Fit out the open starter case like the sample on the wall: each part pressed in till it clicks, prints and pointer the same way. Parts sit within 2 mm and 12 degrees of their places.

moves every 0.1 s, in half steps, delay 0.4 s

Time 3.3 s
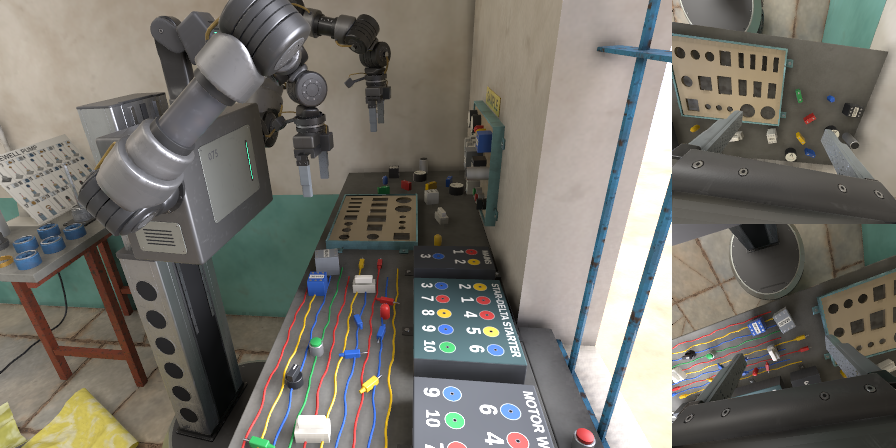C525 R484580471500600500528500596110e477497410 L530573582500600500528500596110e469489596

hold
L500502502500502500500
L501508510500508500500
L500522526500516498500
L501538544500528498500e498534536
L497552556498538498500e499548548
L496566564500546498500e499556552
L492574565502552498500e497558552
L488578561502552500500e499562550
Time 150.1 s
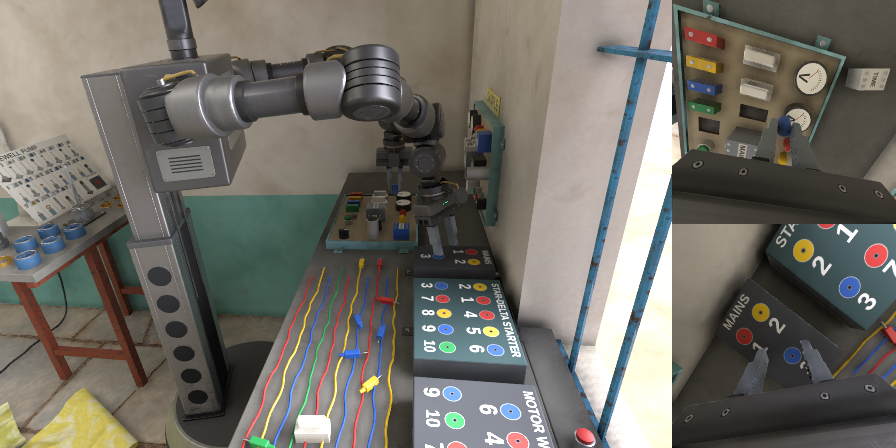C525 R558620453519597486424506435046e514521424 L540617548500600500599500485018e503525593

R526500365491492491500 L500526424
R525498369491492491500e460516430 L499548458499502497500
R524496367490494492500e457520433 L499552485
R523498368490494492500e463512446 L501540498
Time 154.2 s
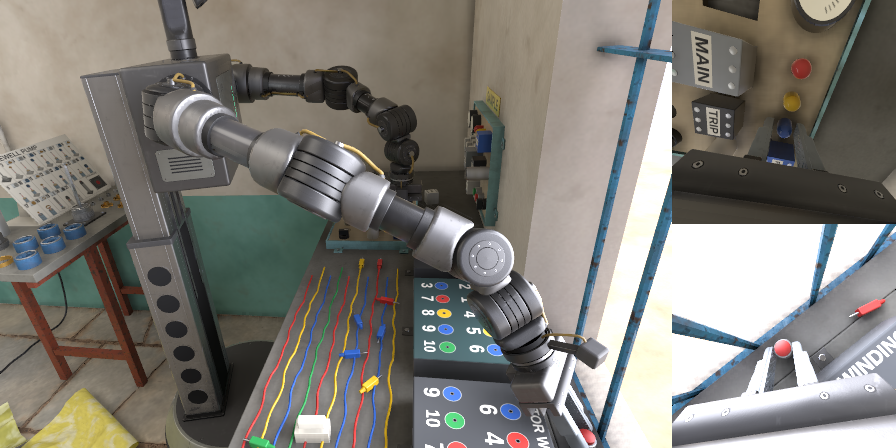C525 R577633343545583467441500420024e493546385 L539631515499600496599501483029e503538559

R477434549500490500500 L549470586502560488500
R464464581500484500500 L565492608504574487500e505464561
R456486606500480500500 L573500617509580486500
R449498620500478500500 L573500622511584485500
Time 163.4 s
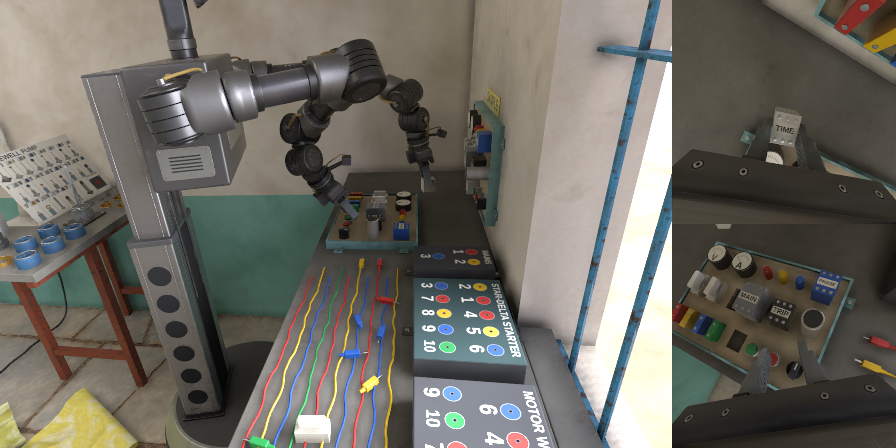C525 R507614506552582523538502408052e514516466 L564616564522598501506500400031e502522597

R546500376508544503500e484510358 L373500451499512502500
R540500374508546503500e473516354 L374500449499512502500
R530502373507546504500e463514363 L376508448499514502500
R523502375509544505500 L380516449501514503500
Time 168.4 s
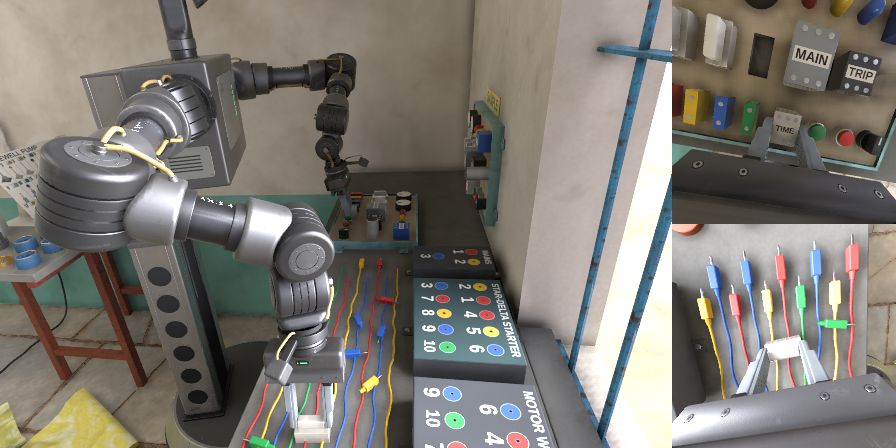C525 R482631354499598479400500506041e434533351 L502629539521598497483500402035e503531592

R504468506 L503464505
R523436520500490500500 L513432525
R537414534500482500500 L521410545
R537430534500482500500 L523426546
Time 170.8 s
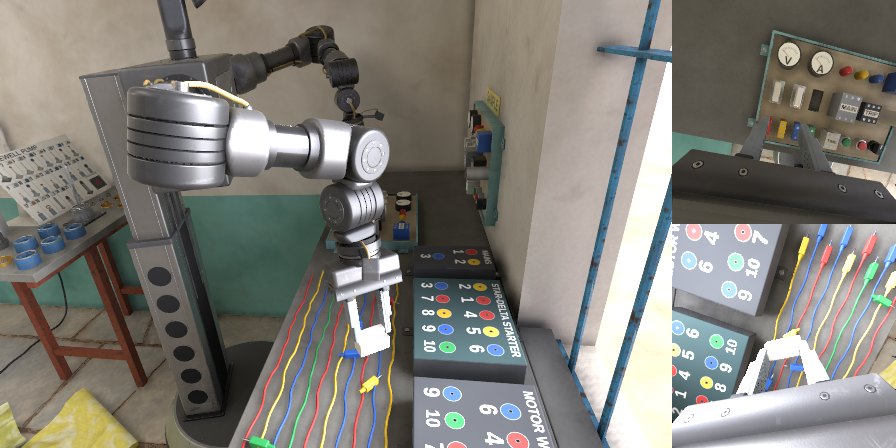C525 R512611383509598481411499454041e464519361 L521602575520598497483500402041e485510629

R562500611500448500500e574504563 L518516534
R558500616500446500500 L508510515
R552500616500446500500 L501504504
R544498616503446499500
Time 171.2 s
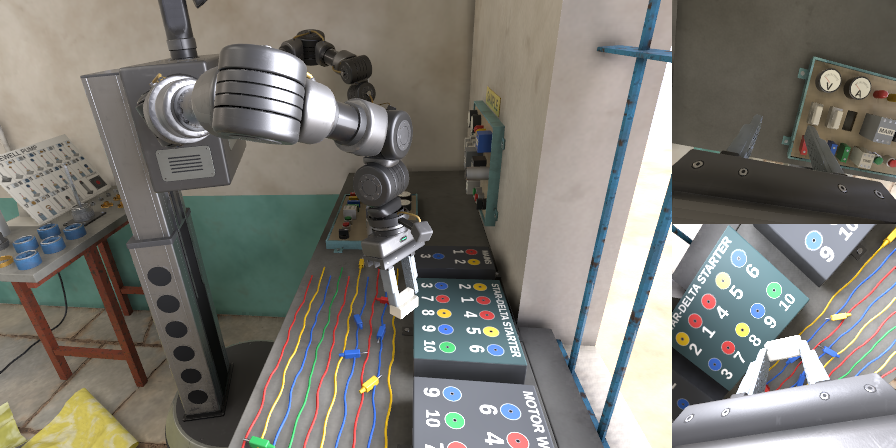C525 R525611402515598485431500427041e479515370 L531602593520598496483500402060e479511637

R537498618503446499500
R531498620502446501500
R527500621500448500500e550496582
R523498621501448498500e544492582
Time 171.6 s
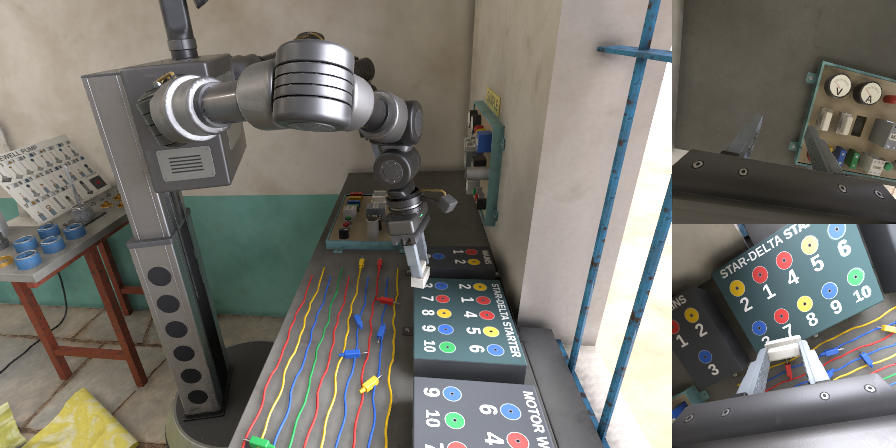C525 R537611426519598492463499407041e493516384 L532604596520598496483500402060e478513639

R514500623501446498500e540494587
R509498623500446500500
R502498625500446500500
R498498626502446501500
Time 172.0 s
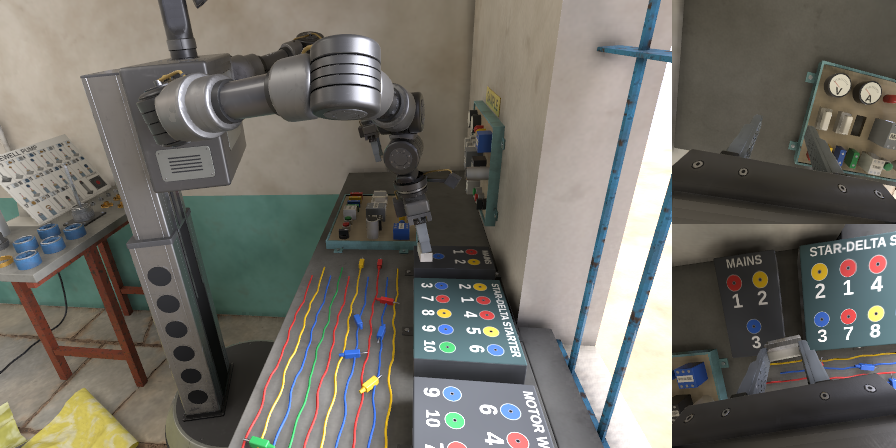C525 R543611450520598500499500400041e504515399 L532604596520598497483500402060e478513639

R491500628502446501500
R486498630502446501500
R480498630501446498500e514496602
R473498630501448498500
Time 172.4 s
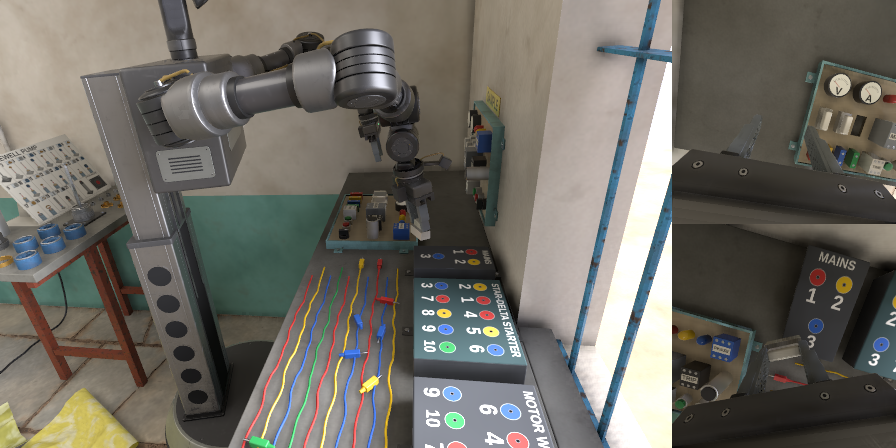C525 R545611475519598507536500407041e512515417 L532604596520598497483500402060e478513639

R468498633500448500500
R463500631500448500500
R457498633502446501500
R451498633502446501500
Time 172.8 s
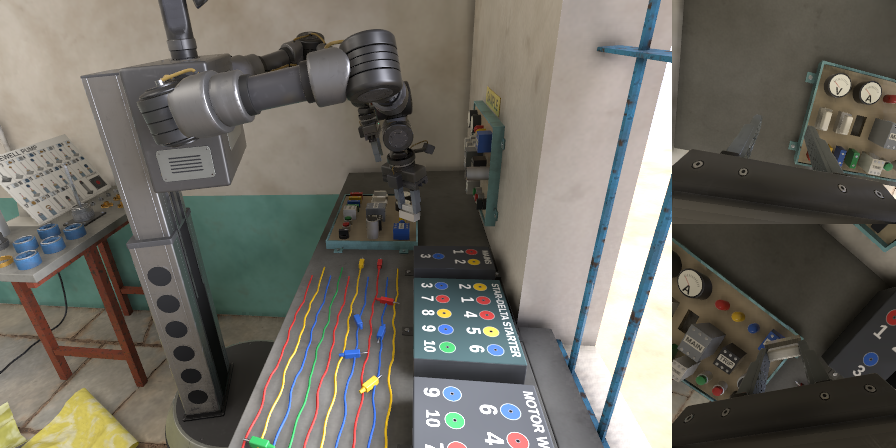C525 R542611501515598514568500427041e516515436 L532604596520598497483500402060e478513639

R449502626501450498500
R454510607501458498500
R464528576500470500500
R480554540500484500500
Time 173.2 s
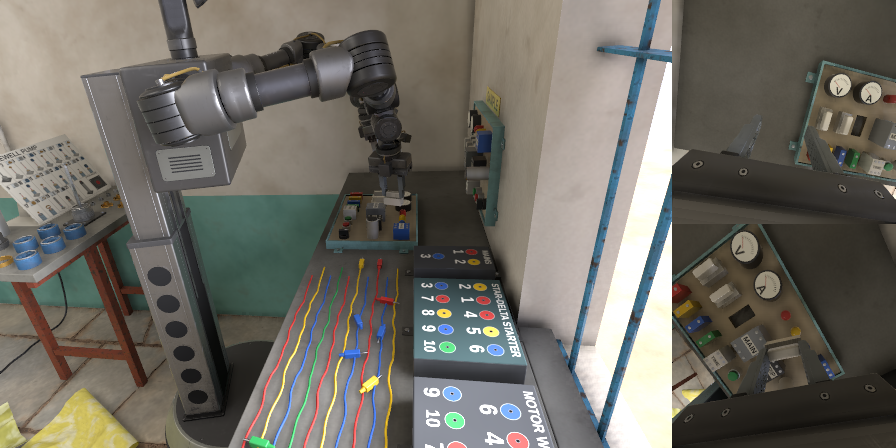C525 R534611528508598519590501457041e515516458 L532604596520598497483500402060e478513639

R493566515
R500554500
R501532498
R500514500
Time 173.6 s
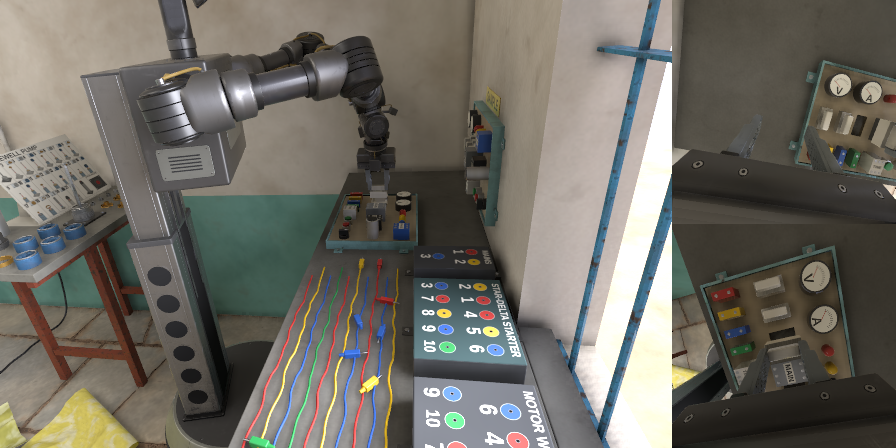C525 R525617548503598520598500483041e510521480 L532604596520598496483500402060e478513639

R498506499
hold
hold
hold
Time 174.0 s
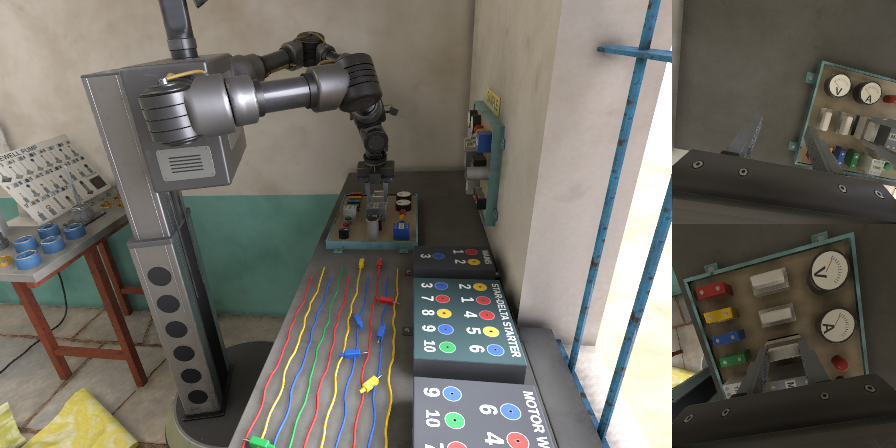C525 R525624548504598520599500483041e510526481 L532604596520598497483500402060e478513639

R500502500
R500506500502502501500
R500512500
R500516500e501506504
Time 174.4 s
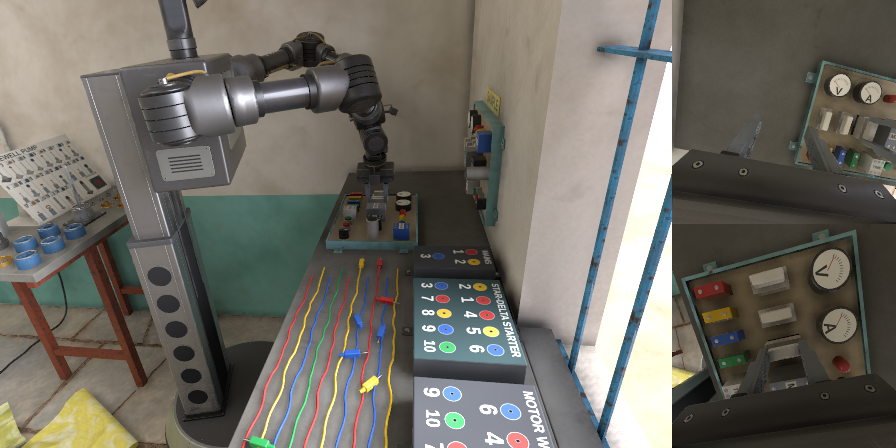C525 R525625548504598520599500483041e510527481 L532604596520598497483500402060e478513639

R500522500
R500528500
R500530500
hold
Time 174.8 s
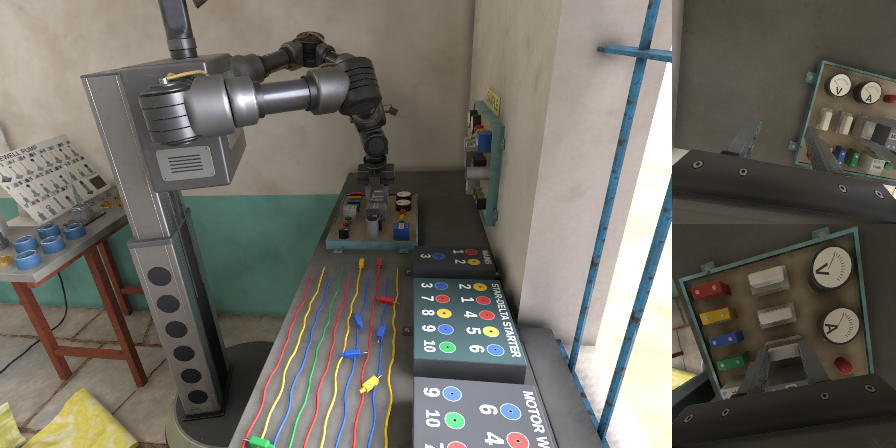C525 R525627548503598521598500482041e510528481 L532604596520598497483500402060e478513639

R500512500
R500500500
R500498500
hold
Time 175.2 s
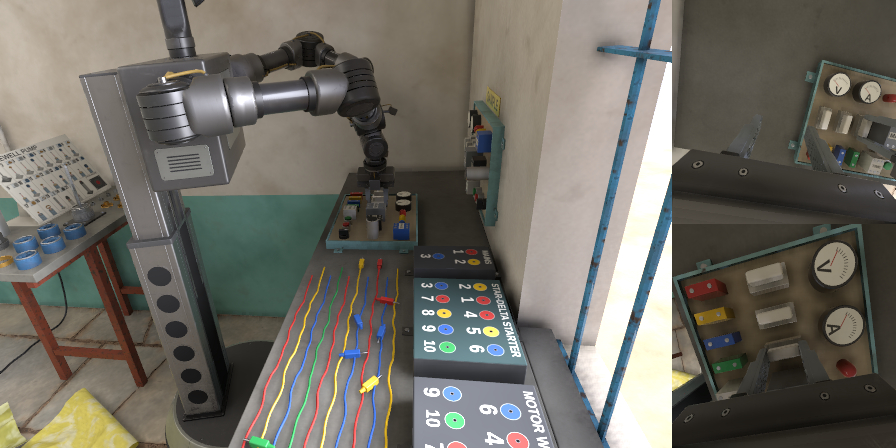C525 R525628548504598521598500482041e510529481 L532604596521598497483500402060e478513639

hold
hold
hold
R500498500500500500510
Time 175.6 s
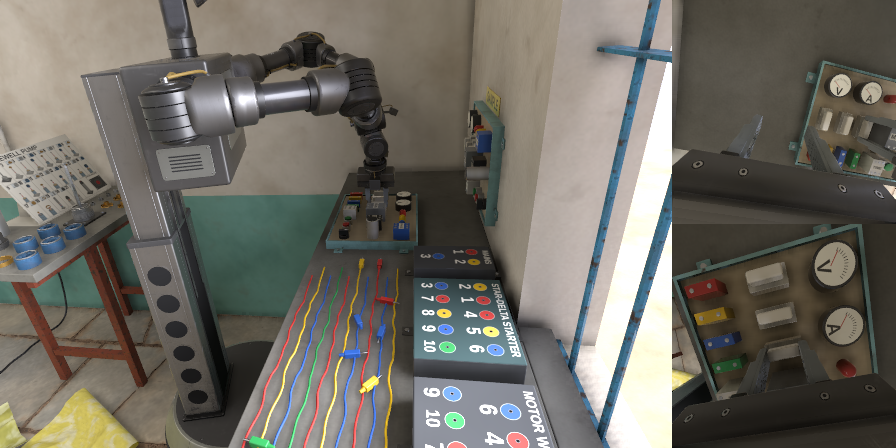C525 R525628548504598521598500482041e510529481 L532604596520598496483500402060e478513639

hold
hold
hold
R501492498
R501480498
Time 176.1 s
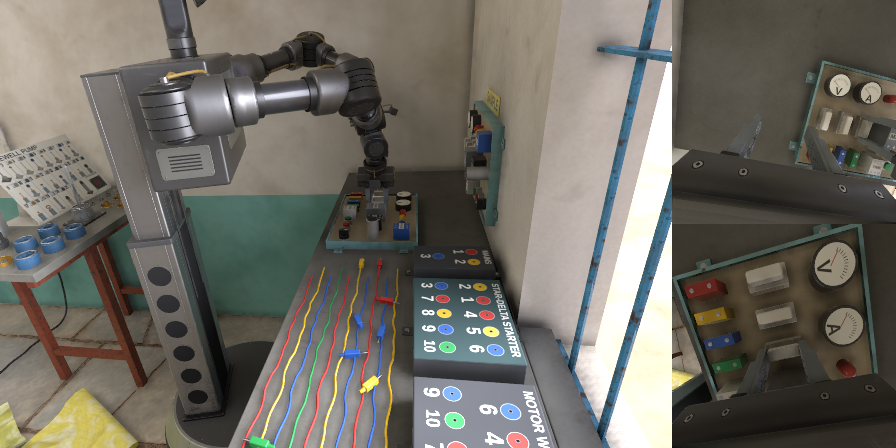C525 R525628548504598521598500482043e510529481 L532604596520598497483500402060e478513639

R496454492
R492424480
R484402453
R475396418
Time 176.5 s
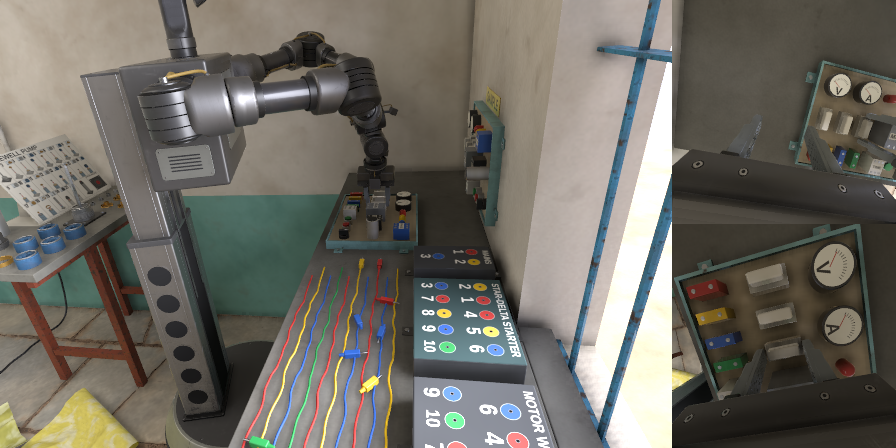C525 R525627548504598521598500482051e510528481 L532604596520598497483500402060e478513639

R467414392
R461442377
R460474373e503462383
R460492373
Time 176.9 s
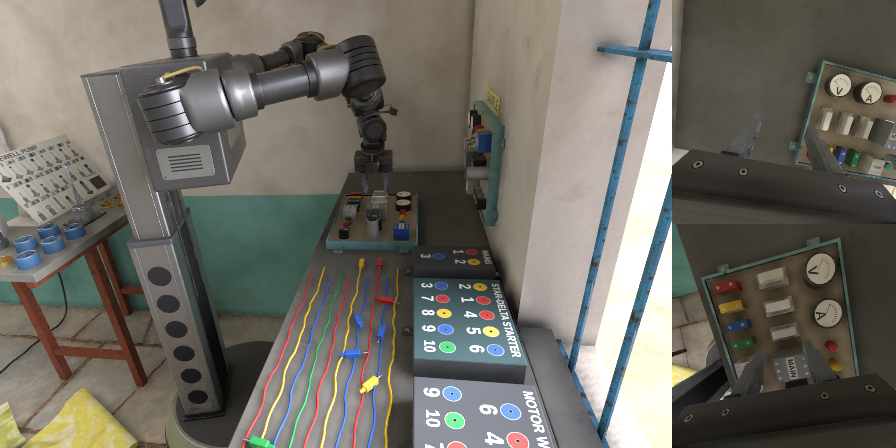C525 R523612542504598521598500482051e512518475 L532604596520598496483500402060e478513639

R460498375
R460500375
R461502377497500501509
R461504384
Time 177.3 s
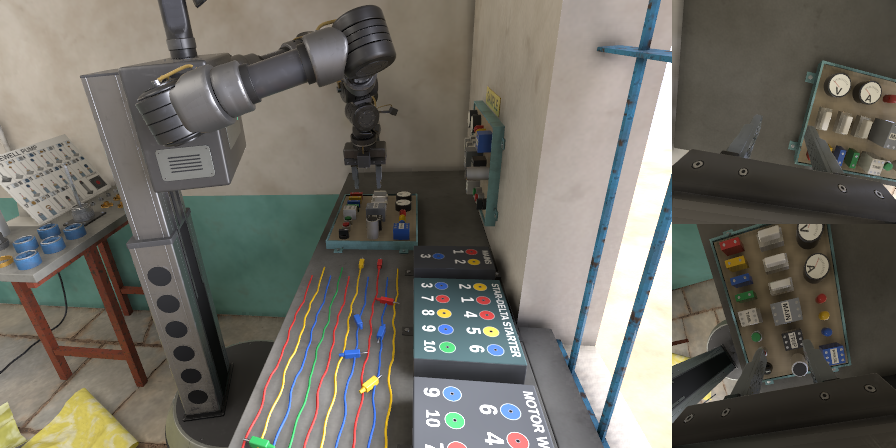C525 R516602518504598521598499482051e514506451 L532604596520598497483500402060e478513639

R468508407e479500417
R480514441
R491516472
hold
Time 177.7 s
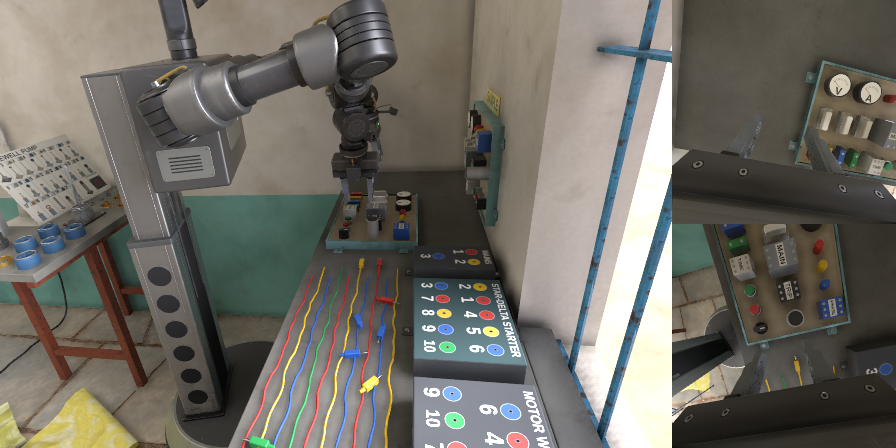C525 R507602491504598521598500482060e511504423 L532604596520598497483500402060e478513639

hold
R500500500
hold
hold
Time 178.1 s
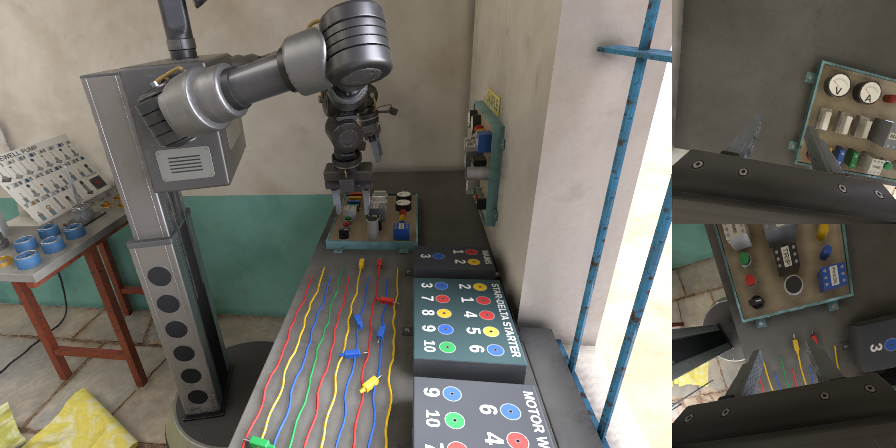C525 R504604483504598521598500482060e509505416 L532604596520598497483500402060e478513639

hold
hold
hold
hold
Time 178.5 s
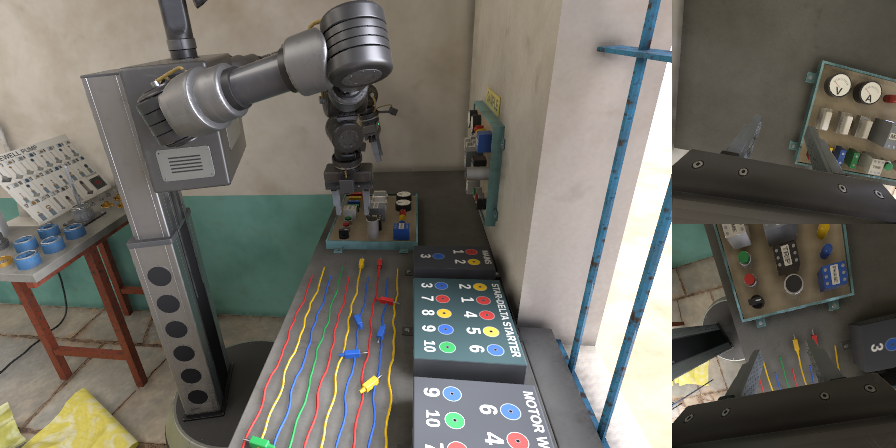C525 R504604483504598520598500482060e509506416 L532604596520598497483500402060e478513639

hold
hold
hold
hold
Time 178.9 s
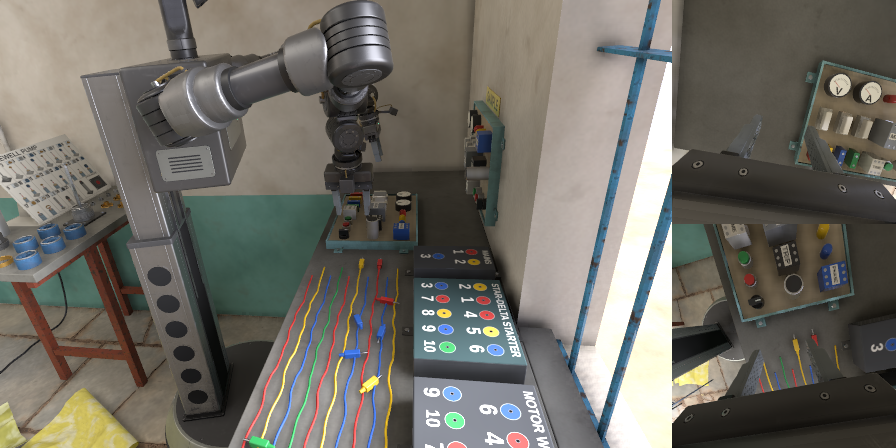C525 R504604483504598520598500482060e509506416 L532604596520598497483500402060e478513639

hold
hold
hold
hold
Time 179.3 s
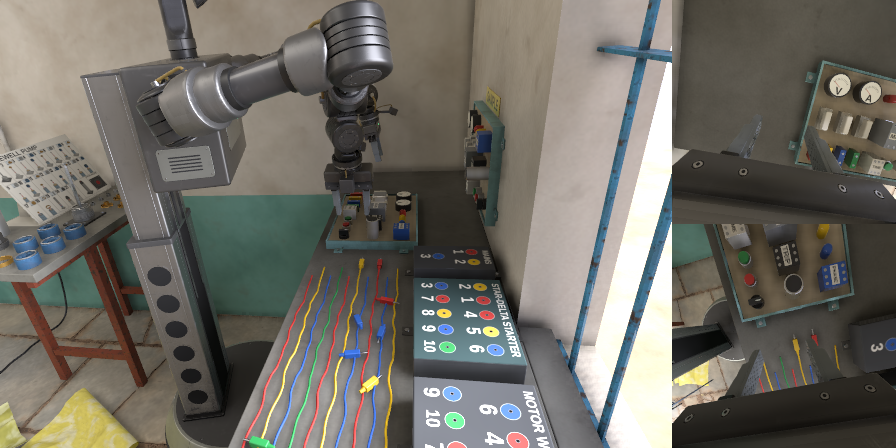C525 R504604483504598520598500482060e509506416 L532604596520598497483500402060e478513639

done
